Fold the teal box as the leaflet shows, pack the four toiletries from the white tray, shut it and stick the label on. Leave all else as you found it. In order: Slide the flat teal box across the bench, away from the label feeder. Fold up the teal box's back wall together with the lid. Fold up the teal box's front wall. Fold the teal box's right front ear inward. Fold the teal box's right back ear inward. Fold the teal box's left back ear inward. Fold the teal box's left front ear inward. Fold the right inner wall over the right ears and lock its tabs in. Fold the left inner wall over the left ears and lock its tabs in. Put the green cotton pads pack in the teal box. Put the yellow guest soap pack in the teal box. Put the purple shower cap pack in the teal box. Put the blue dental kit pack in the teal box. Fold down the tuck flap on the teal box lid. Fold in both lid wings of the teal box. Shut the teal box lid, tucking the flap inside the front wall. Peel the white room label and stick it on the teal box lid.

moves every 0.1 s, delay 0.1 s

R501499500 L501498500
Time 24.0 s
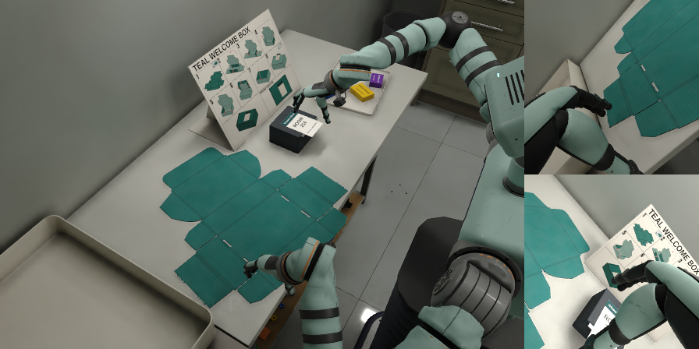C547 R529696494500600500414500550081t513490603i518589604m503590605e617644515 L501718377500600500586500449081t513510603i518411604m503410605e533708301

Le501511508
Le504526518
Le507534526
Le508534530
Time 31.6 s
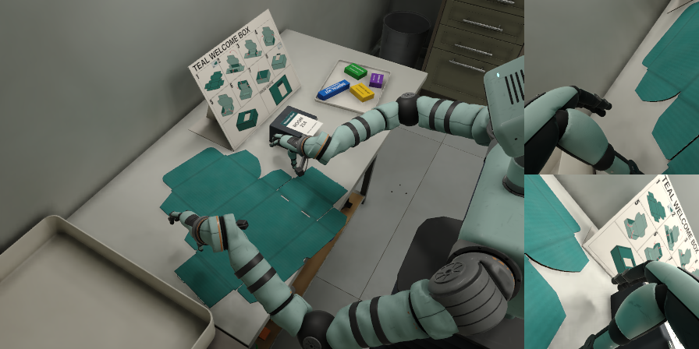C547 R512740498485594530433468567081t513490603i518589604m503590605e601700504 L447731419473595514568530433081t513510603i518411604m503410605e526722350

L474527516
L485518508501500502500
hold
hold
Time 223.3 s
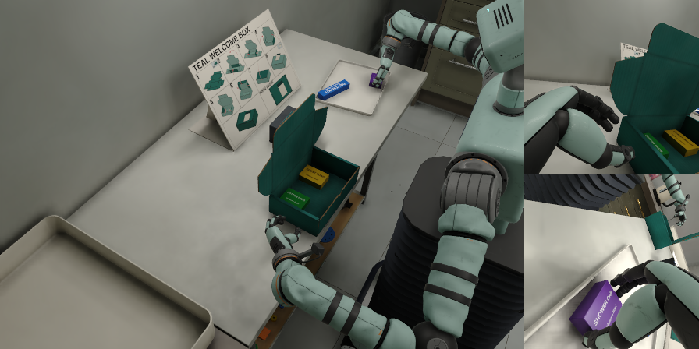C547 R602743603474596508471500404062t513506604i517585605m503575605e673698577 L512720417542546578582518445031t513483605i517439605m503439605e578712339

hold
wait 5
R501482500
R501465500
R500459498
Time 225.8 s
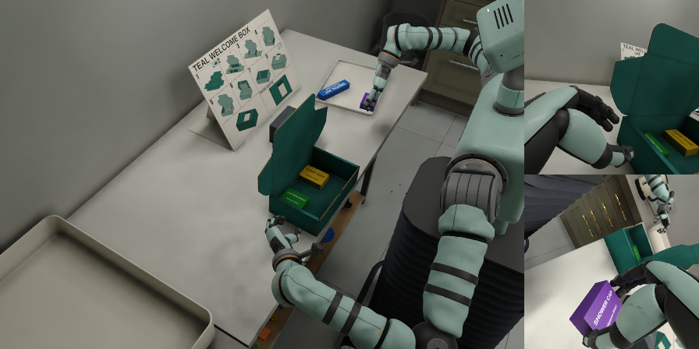C547 R581720539475596511461501408061t513506604i517585606m503575605e666693579 L512720417542546578582518445031t513483605i517439605m503439605e578712339

R484500450499502500500e457517493
R484500449499502500500
R484500449499502501500
R484500450499503501500
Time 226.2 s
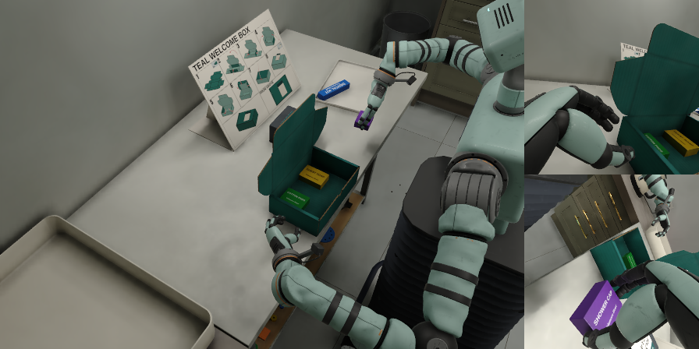C547 R574721517476596512458501409061t513506604i517585606m503575605e647698576 L512720417542546578582518445031t513483605i517439605m503439605e578712339

R483500451500503501500e449510479
R480499451500503501500e448509473
R477499453499503501500t501503500e450506470
R474499455499503501500e454503467
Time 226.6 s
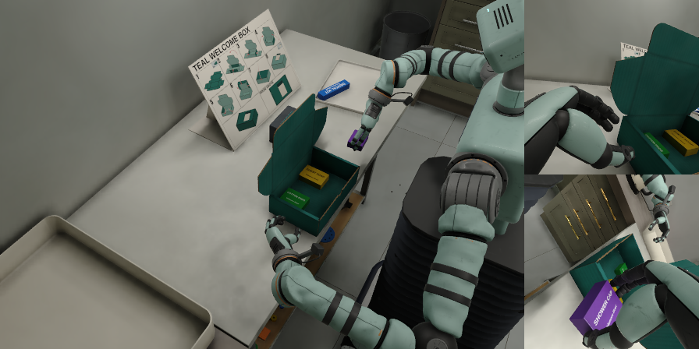C547 R566721495476596513453501412061t513506604i517585606m503575605e625702567 L512720416542546578582518445031t513483605i517439605m503439605e578712339

R472499456500504501500e456502463
R471498457500504501500e460500461
R471499457499504501500e465499460
R470501458500504501500e469500458
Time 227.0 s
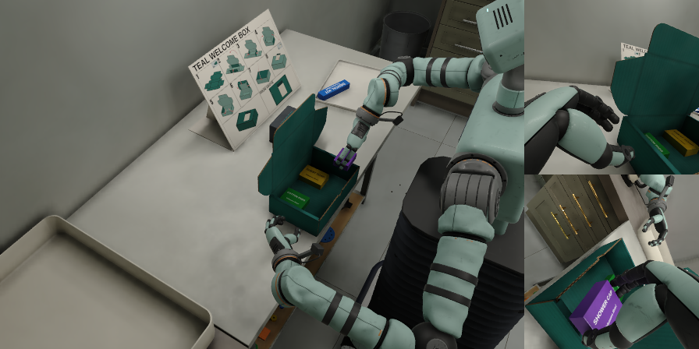C547 R554722476477596514448500414061t514506604i517585606m503575605e606702552 L512720416542546578582518445031t513483605i517439605m503439605e578712339

R472506461500503501500
R482519473500502501500
R493530487
R499535497
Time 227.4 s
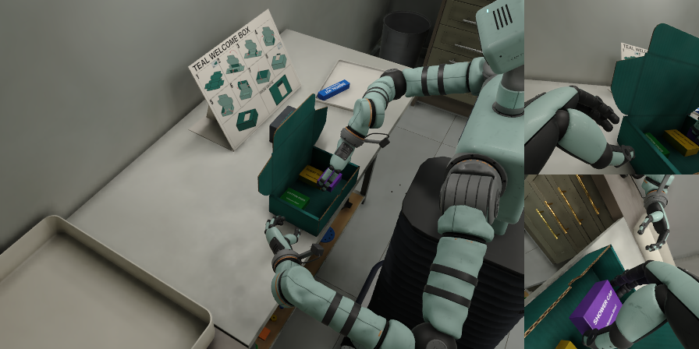C547 R542726460478596516444501417061t514506604i517585606m503575605e596703536 L512720416542546578582518445031t513483605i517439605m503439605e578712339

R501535500
R501528500
R501518500t499503500
R501508500
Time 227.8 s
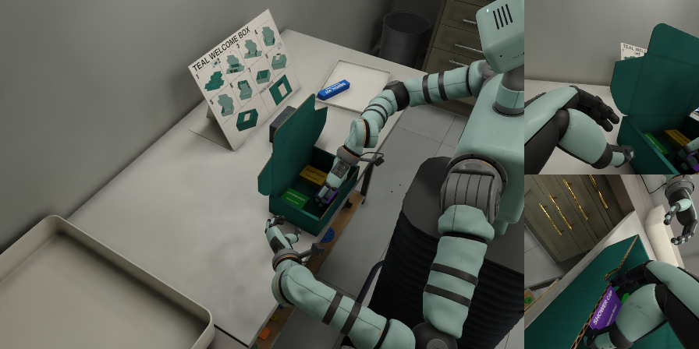C547 R542741459477596516444500417061t514506604i517585606m503575605e600712534 L512720417542547578582518445031t513483605i517439605m503439605e578712339

hold
hold
hold
hold
R502498501
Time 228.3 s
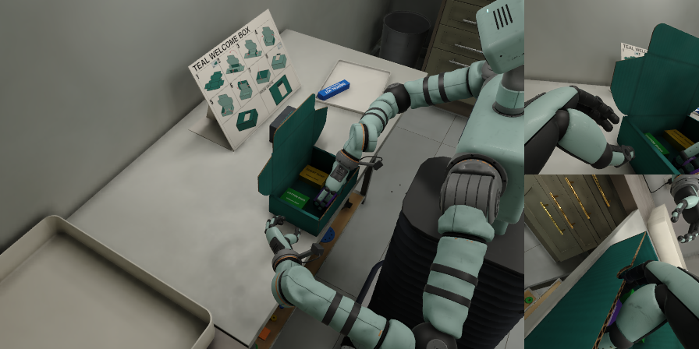C547 R541743459477596516444500417061t513506604i517585606m503575605e601713534 L512720416542546578582518445031t513483605i517439605m503439605e578712339

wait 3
Rt499501500m500498500
Rt501500500m500499500
Rt500499500i500501500m500501500
Rt500498500i500502499m500502500
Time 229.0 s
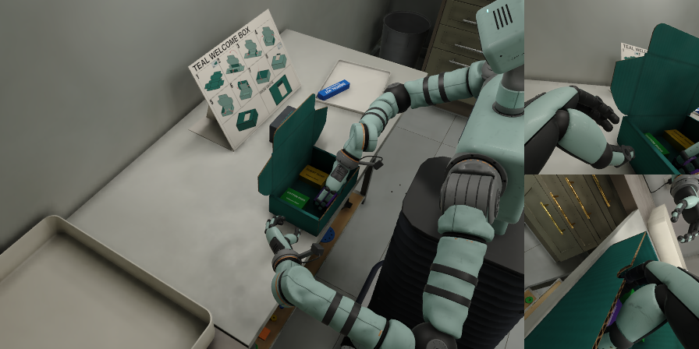C547 R542743459477596516444500417062t513506604i517585606m503575605e601713534 L512720416542546578582518445031t513483605i517439605m503439605e578712339

Rt500498500i500502499m500503500
Rt500497500m500503500
Rt500494500i500503499m500504500
hold
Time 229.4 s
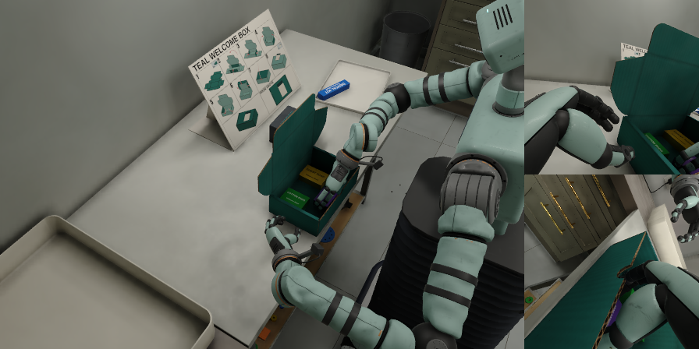C547 R542743459477596516444500417065t513503604i517584606m503578605e601713534 L512720416542546578582518445031t513483605i517439605m503439605e578712339

Rt499496500i500502499
Ri500501500
Ri500499500
Ri501499499
R501491501i500497499
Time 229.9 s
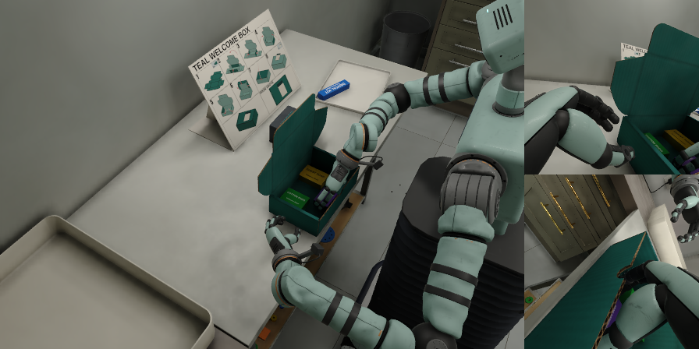C547 R542743459477596516444500417072t513498604i517584606m503581605e601713534 L512720416542546578582518445031t513483605i517439605m503439605e578712339

R500479501
R499468502i500499500
R498460503
R501461509500504500500
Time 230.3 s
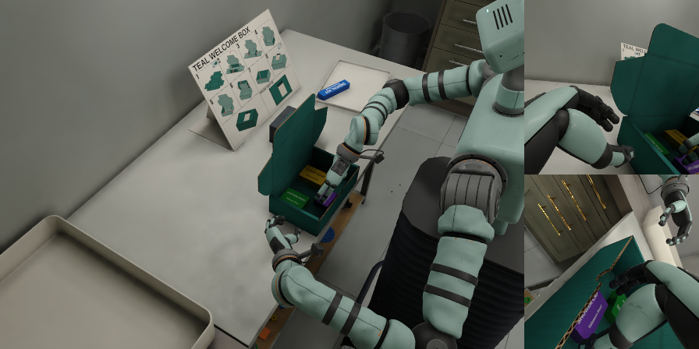C547 R541737460477596516444500417070t513498604i517581605m503581605e598709535 L512720416542546578582518445031t513483605i517439605m503439605e578712339

R510468518500509500500
R520479527500513500500
R526490532500516500500e514499524
R528497534500517500500
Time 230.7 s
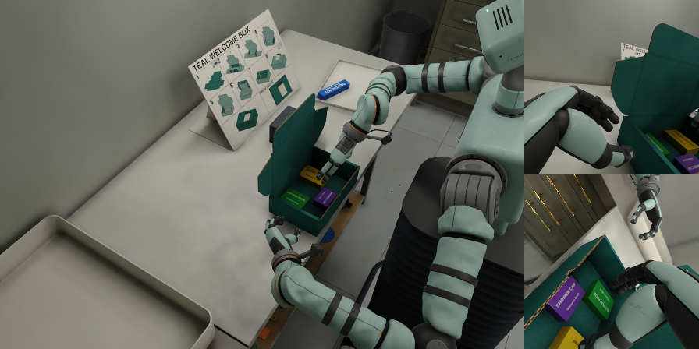C547 R545722467479596518435500424070t513498604i518581605m503581605e597700542 L512720416542546578582518445031t513483605i517439605m503439605e578712339

R529499534500518500500
R529500534500518499500
R527500535500518499500
R524499536500518499500
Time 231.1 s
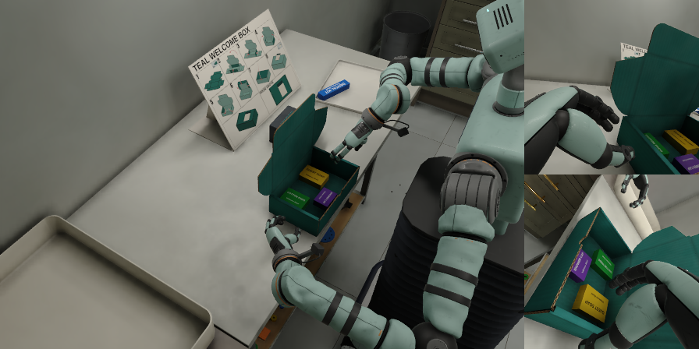C547 R557721482484596522417499444070t513498604i518581605m503581605e606700553 L512720416542546578582518445031t513483605i517439605m503439605e578712339

R519499538501518500500
R513500539501518500500e521494520
R508500540500518499500e521495518
R503499542500518499500e521493517
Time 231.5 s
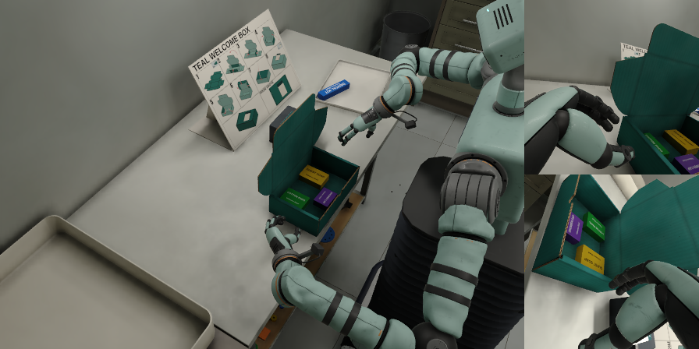C547 R565721499490596526405499468070t513498604i518581605m503581605e615697563 L512720416542546578582518445031t513483605i517439605m503439605e578712339

R499499543501518500500
R497498543501518500500
R498499543500518500500
R498499543500518500500
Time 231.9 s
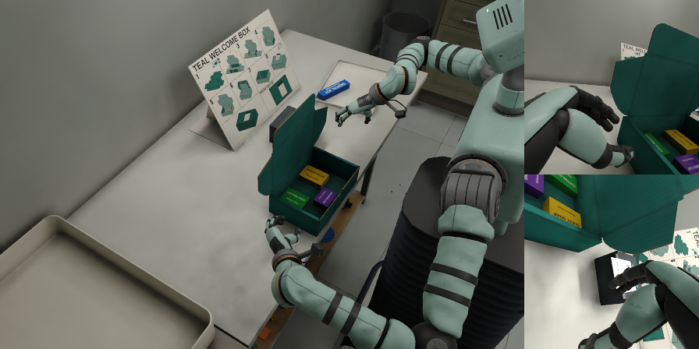C547 R564721517498596527400500495070t513498604i518581605m503581605e624693571 L512720416542546578582518445031t513483605i517439605m503439605e578712339

R497498543501518500500
R497498543501518500500
R497498543500518500500
R497498543500517500500
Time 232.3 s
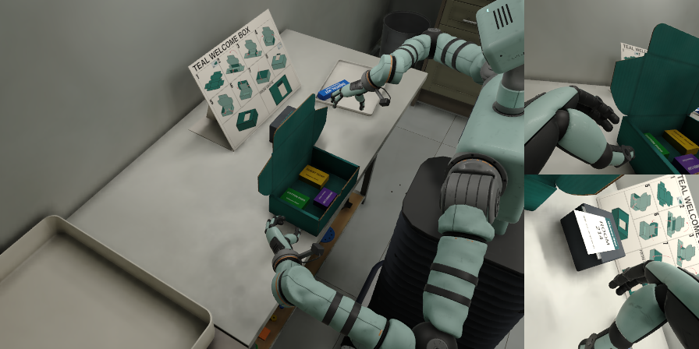C547 R563721536506596527403500522070t513498604i518581605m503581605e632690575 L512720416542546578582518445031t513483605i517439605m503439605e578712339

R497499543501517500500
R498499544501518501500e508499502
R498498544501518501500
R498498543501517500500
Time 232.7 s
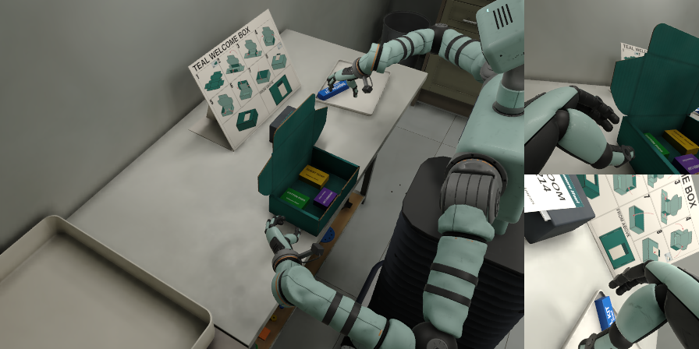C547 R561721556513596524412500548070t513498604i518581605m503581605e637687577 L512720416542546578582518445031t513483605i517439605m503439605e578712339

R497498543501517500500
R497500543500518501500
R497501543500518501500
R499511538501514500500
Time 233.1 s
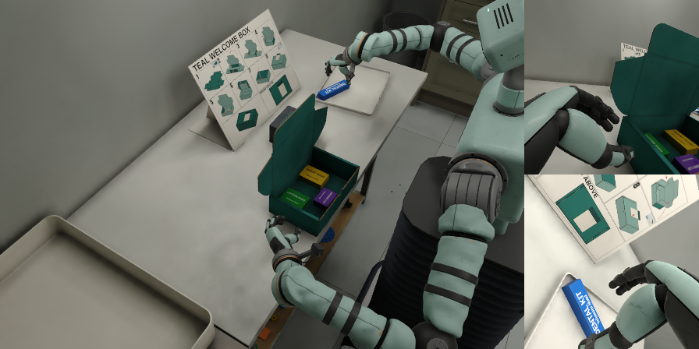C547 R560721575519596519428500570070t513498604i518581605m503581605e638686578 L512720416542546578582518445031t513483605i517439605m503439605e578712339

R503528529501509500500
R505530518501505500500
R503515507
hold
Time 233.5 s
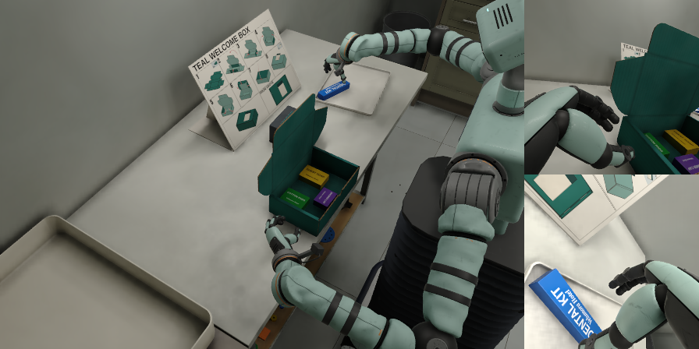C547 R560731588523596516440501580070t513498604i518581605m503581605e638690577 L512720417542546578582518445031t513483605i517439605m503439605e578712339

R501499499
hold
R501504500t500506500i500495500m501495500
R501512500
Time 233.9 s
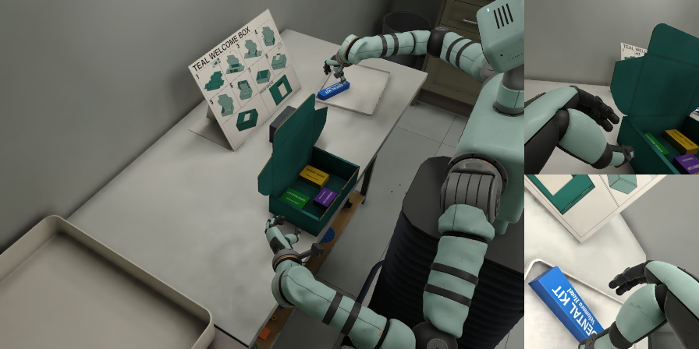C547 R560732588523596517440500580070t513498604i518581605m503581605e638690577 L512720416542546578582518445031t513483605i517439605m503439605e578712339

R501516500t500506500m500495500
R501515500t500506500i500496500m500495500
R501513500t500506500i500495500m500495500
R501513499t500505500m500495500
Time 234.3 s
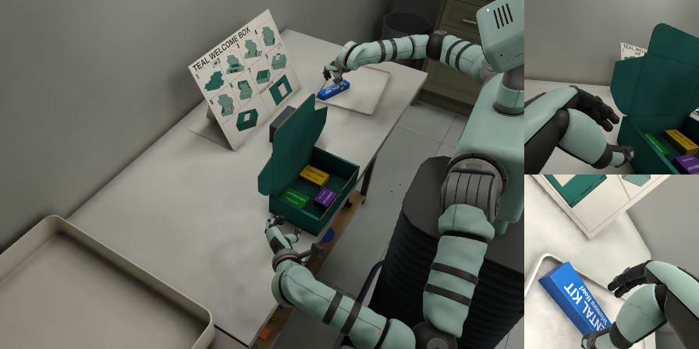C547 R560738588523596517440500580058t513505604i518575605m503575605e638693576 L512720417542546578582518445031t513483605i517439605m503439605e578712339

R502510500t500505500i500496500m500495500
R501504500t500505500i500495500m500495500
Rt500505500i500495500m500495500
Rt500504500i500495500m500495500
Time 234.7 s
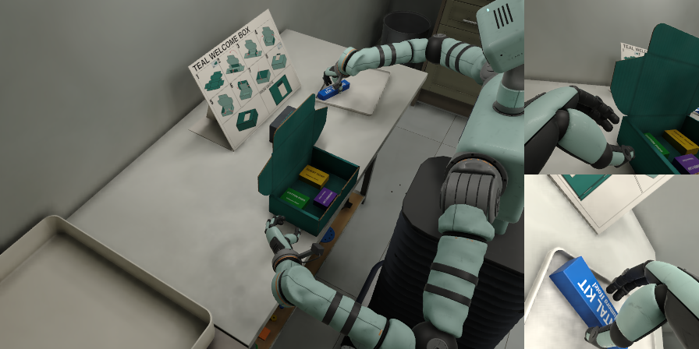C547 R560743588523596517440500580046t513511604i517570605m504569605e638696575 L512720417542546578582518445031t513483605i517439605m503439605e578712339

Rt500504500i500495500m500495500
Rt500504500i500495500m500495500
Rt500504500i500495500m500495500
Rt500504500i500495500m500495500
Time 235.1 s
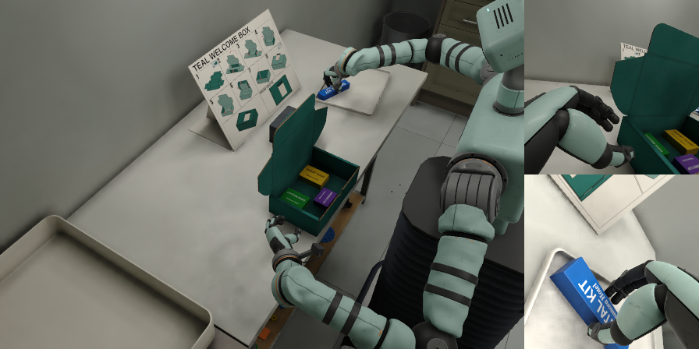C547 R560743588523596517440500580035t513515604i517563605m504563605e638696575 L512720417542546578582518445031t513483605i517439605m503439605e578712339

Rt500504500i500495500m500495500
Rt500504500i500494500m500495500
Rt500499500i500499500m500499500
Rt500503499i500498499
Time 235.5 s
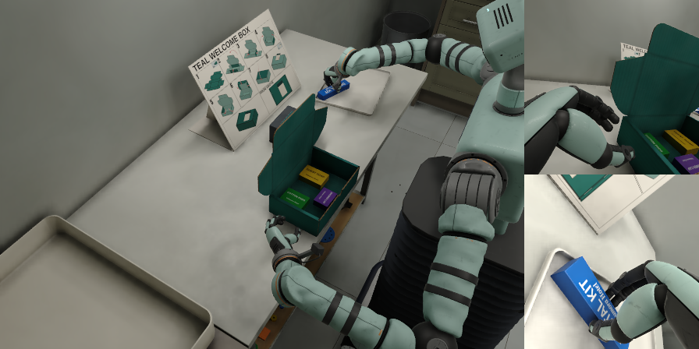C547 R560743588523596517440500580027t513518605i517558606m504558606e638696575 L512720417542546578582518445031t513483605i517439605m503439605e578712339

Ri500499499
Rt500506499i500497499m500498499
Rt500505500
Rt500504500i500497500
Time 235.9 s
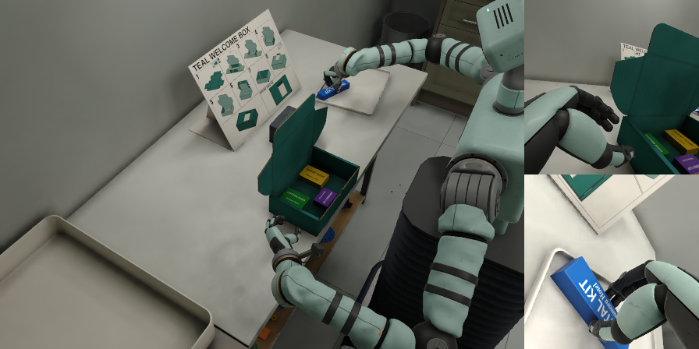C547 R560743588523596517440500580027t513518604i518558605m504558606e638696575 L512720417542546578582518445031t513483605i517439605m503439605e578712339

hold
hold
hold
R501482500
R501464500
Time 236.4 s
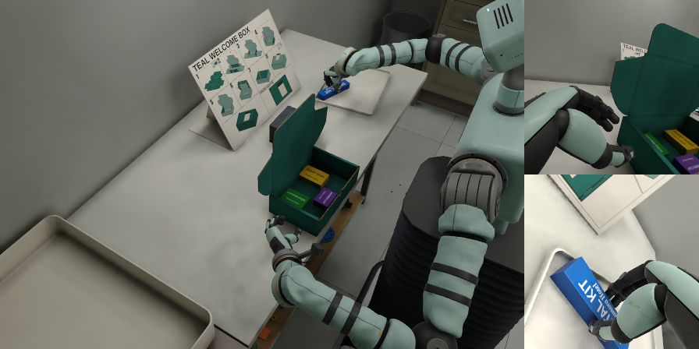C547 R560743588523596517440500580027t513518605i518558606m504558605e638696575 L512720417542546578582518445031t513483605i517439605m503439605e578712339

R502458499
R502459497
R503464487500499500500
R504469475500498500500
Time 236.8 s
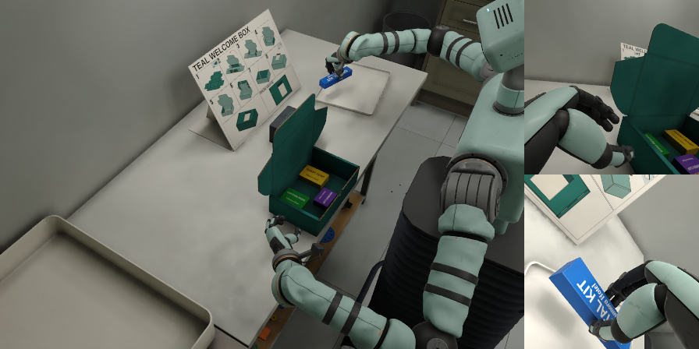C547 R560727588522596517440500580027t513518605i518558606m504558605e638688577 L512720417542546578582518445031t513483605i517439605m503439605e578712339

R506482462500497500500
R507494452500497500500
R508499447499496500500
R508500446499496500500
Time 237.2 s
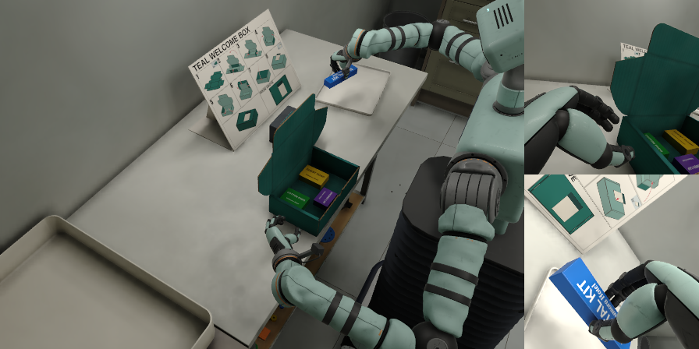C547 R562719572521596518437499578027t513518605i518558606m504558605e636684577 L512720417542546578582518445031t513483605i517439605m503439605e578712339

R508501446499496499500
R508501446499496499500
R508501445499496500500e470473489
R507501446499496500500e465462483
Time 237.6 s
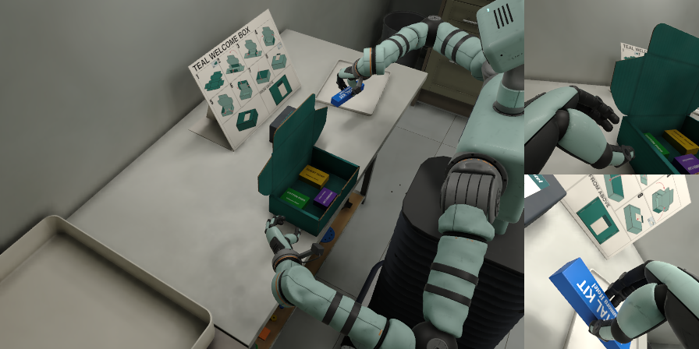C547 R565719552520596519433499574027t513518605i518558606m504558605e627679575 L512720417542546578582518445031t513483605i517439605m503439605e578712339

R505500447499496499500e462460477
R503500446499496499500e459464469
R498500446499496500500e459472463
R491500448499496500500e461483459
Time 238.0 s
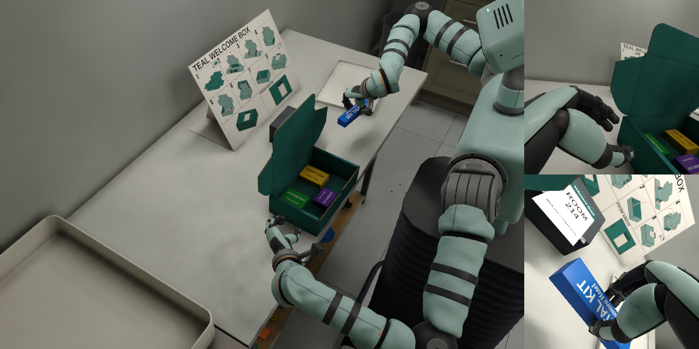C547 R567720528519596520428499569027t513518605i518558606m504558605e610662565 L512720416542546578582518445031t513483605i517439605m503439605e578712339

R484500451499496500500e465493459
R479500453499496500500e469495458
R474499456499496500500e473498457
R470499457499496500500e477506460
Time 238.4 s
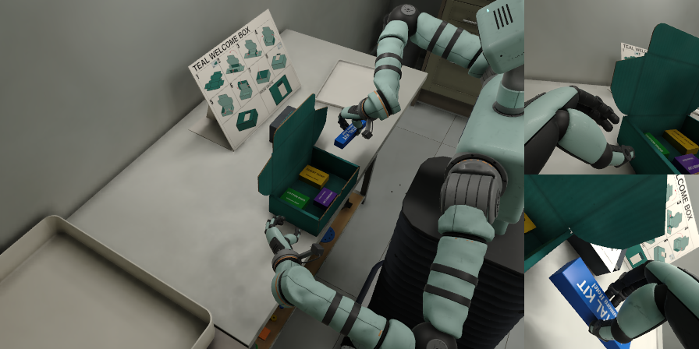C547 R560721503518596522424500564027t513518605i518558606m504558605e595656546 L512720416542546578582518445031t513483605i517439605m503439605e578712339

R468500458499496501500e480513461
R468500459499497501500e483516461
R468499459499497501500e485518458
R469501460500496501500e488521457
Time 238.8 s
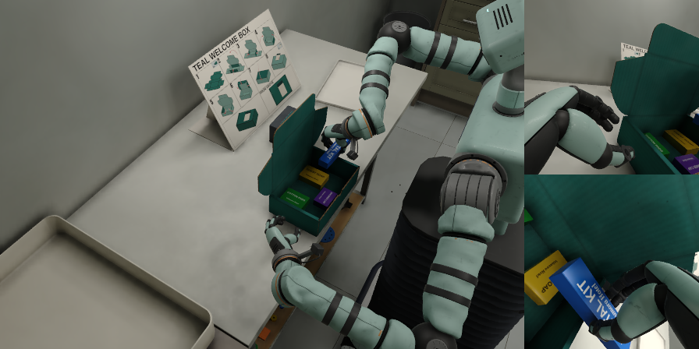C547 R546721484518596522420501561027t513518605i518558606m504558605e586659527 L512720416542546578582518445031t513483605i517439605m503439605e578712339

R471507464500496501500
R474514469499497501500e495523461
R484524483499498502500e498518474
R493532496
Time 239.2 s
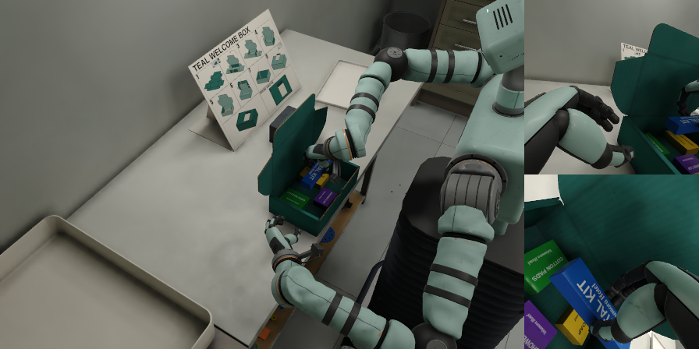C547 R533725468517596523418501557027t513518605i518558606m504558605e582668509 L512720416542546578582518445031t513483605i517439605m503439605e578712339

R498527502
R500517502
R501508501
hold
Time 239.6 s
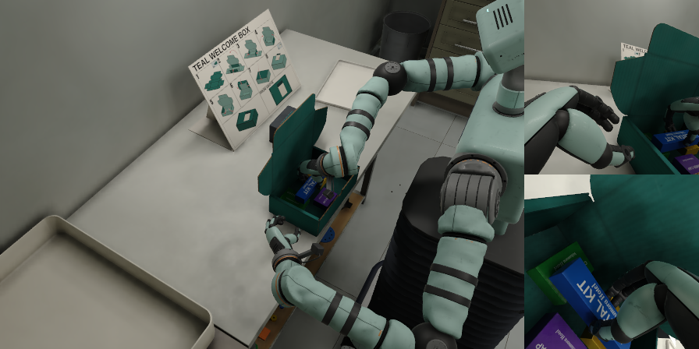C547 R530735467516596523417500556027t513518605i518558606m504558605e582675505 L512720417542546578582518445031t513483605i517439605m503439605e578712339

hold
hold
Rt501503499i500498499m500499500
Rt500501500i500499500
Rt500499500i500501500m500501500
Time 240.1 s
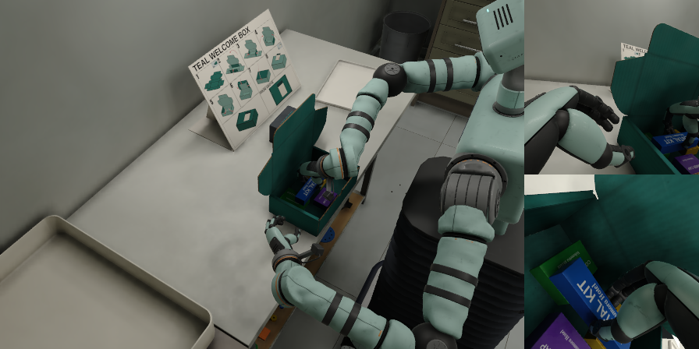C547 R530737467515596523417500556027t513518605i518558606m504558605e582676506 L512720416542546578582518445031t513483605i517439605m503439605e578712339

Rt500499500i500502500m500502500
Rt500498500i500502500m500503500
Rt500497500i500503500m500503500
Rt500495500i500507500m500506500
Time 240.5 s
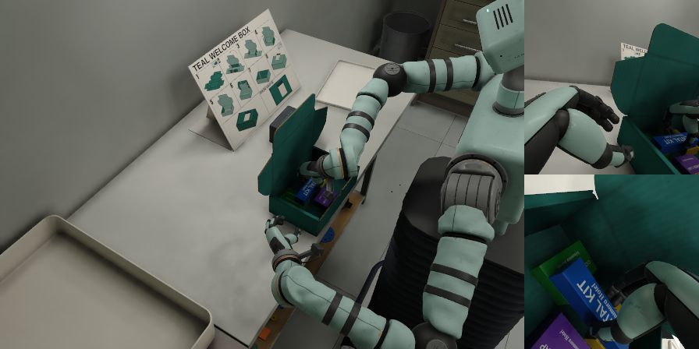C547 R530737467515596523417500556031t513516605i518559606m504560605e582676506 L512720416542546578582518445031t513483605i517439605m503439605e578712339

Ri500507500m500506500
hold
hold
hold
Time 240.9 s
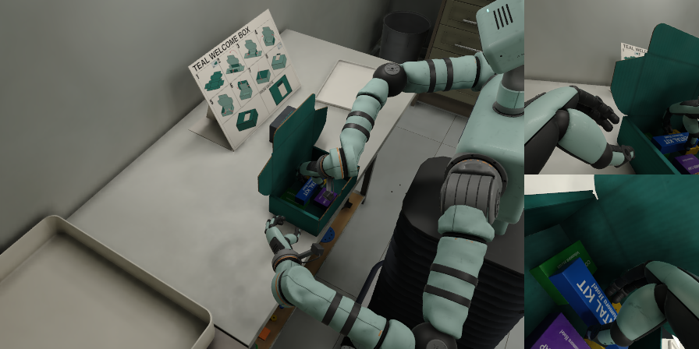C547 R530737467515596523417500556041t513512605i518566606m503566605e582675506 L512720416542546578582518445031t513483605i517439605m503439605e578712339

hold
R502496501
R502487501
R503477500
R508469501e500471503
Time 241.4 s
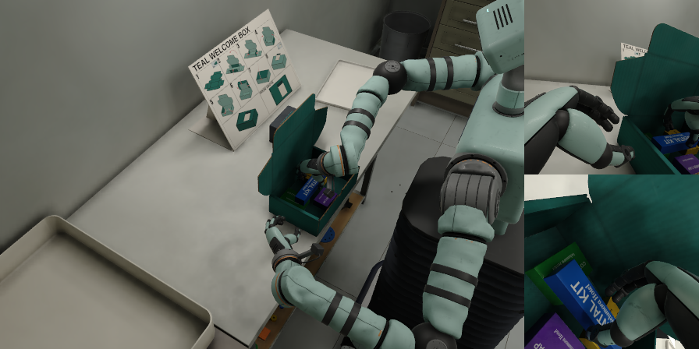C547 R531734467515596523417500556042t513512605i518567606m503567605e582674506 L512720416542546578582518445031t513483605i517439605m503439605e578712339

R513464505500500501500e501462508
R520466514500499504500
R525471524499499507500
R528475531499498509500
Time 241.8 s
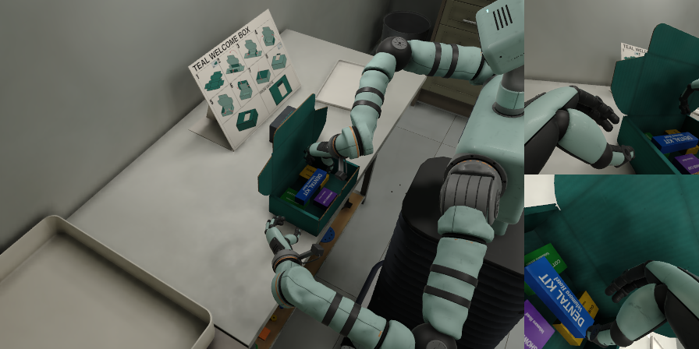C547 R537720471510597523417496555042t513512605i518567606m503567605e583660512 L512720416542546578582518445031t513483605i517439605m503439605e578712339

R529478534499498509500
R529479535499498510500e518477540
R528481532499499509500e518483536
R518488519499500505500e512490520
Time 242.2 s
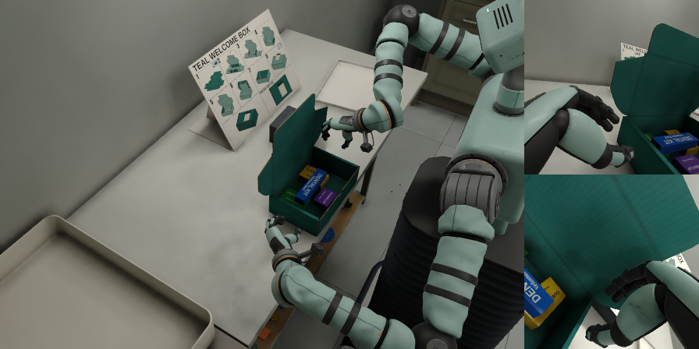C547 R548711485494598520416484552042t513512605i518567606m503567605e589647530 L512720417542546578582518445031t513483605i517439605m503439605e578712339

R506496507500500501500
R501498501
hold
hold
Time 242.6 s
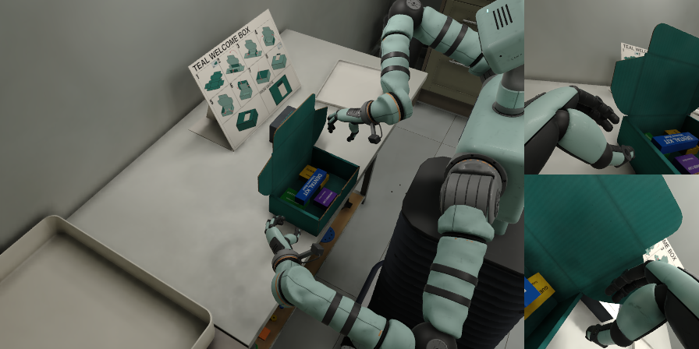C547 R551709488491598520416482552042t513512605i518567606m503567605e592644535 L512720416542546578582518445031t513483605i517439605m503439605e578712339

B497507499
B490518496
B484530493
B479541492
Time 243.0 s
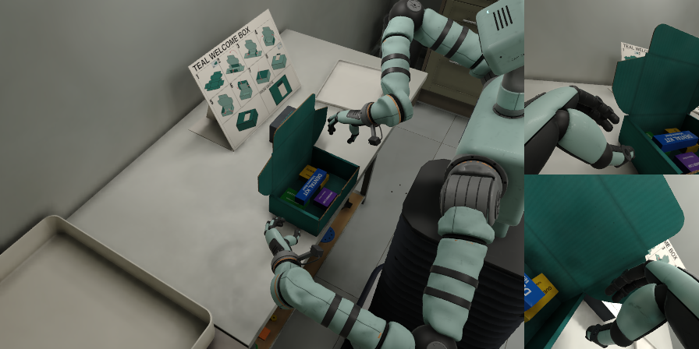C547 R551709485492598519417483553042t513512605i518567606m503567605e592644531 L512720414543547577581517444031t513483605i517439605m503439605e578712336

B475548491
L499500496501500500500 B473552489
B473553489
L501498503 B474550490
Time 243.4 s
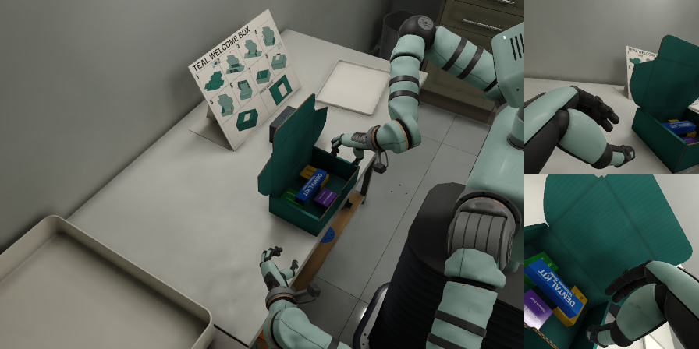C547 R551709461492598521419482555042t513512605i518567606m503567605e594644510 L509720391545546576579518442031t513483605i517439605m503439605e573712315

B477543491
B482534493
B488523495
B494511498
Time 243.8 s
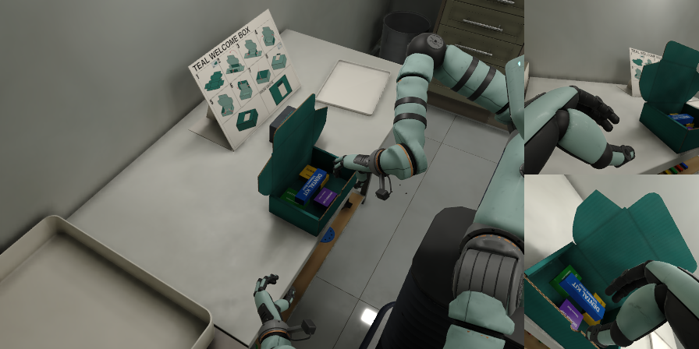C547 R550709443493598521420482557042t513512605i518567606m503567605e594645490 L507720374547546575578518440031t513483605i517439605m503439605e568712295

hold
hold
hold
hold
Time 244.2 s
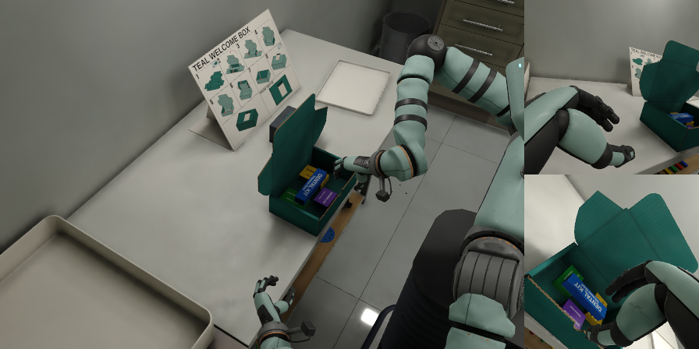C547 R550709444493598520420482558042t513512605i518567606m503567605e595645488 L507720375547546575578518440031t513483605i517439605m503439605e567712292

hold
hold
hold
hold
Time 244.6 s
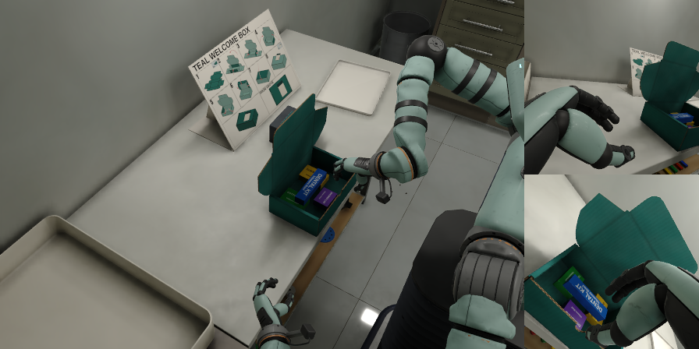C547 R550709442493598521420482557042t513512605i518567606m503567605e594644487 L507720373547546575578518440031t513483605i517439605m503439605e568712292

L506499522t500502500i500498501m500498500
R500496502500500501500 L510501542500499501500
R495483515499498507500 L512501550500498501500i500499500m500498500
R490469529499496513500 L512500551
